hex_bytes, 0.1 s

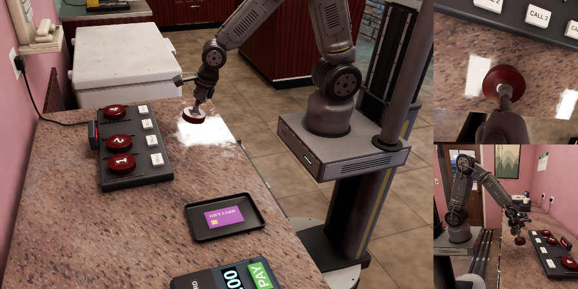R -66 539 973, -31 95 -2, -66 -20 72, 0. Base. Camera 618, 1 56 83, 100 -1 0

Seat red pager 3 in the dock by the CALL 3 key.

8818627E876A8B3802FFF800800800
